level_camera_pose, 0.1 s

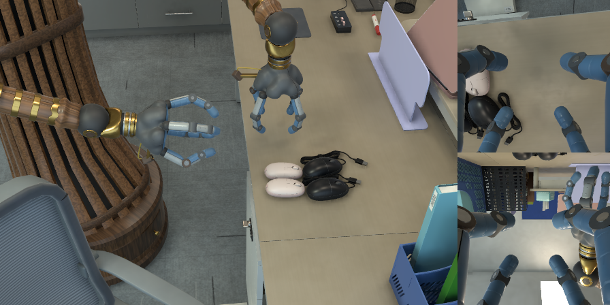R -60 868 1034, 98 19 6, 9 -69 71, 72, tips 0 -46 179, 46 0 179, 0 46 179, -46 0 179. L 117 967 1210, 0 100 0, -69 0 73, 96, tips 0 58 179, 57 0 179, 0 -57 179, -57 0 179. Camera 1818, -1 67 74, 100 2 0
R485717509598519506509431571072t500500500i500500500m500500500r500500500 L529742552500600500431500573096t500500500i500500500m500500500r500500500

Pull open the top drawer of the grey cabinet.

R485720509598519506509431571072i500500501m500500501r500500501 Lt500499500
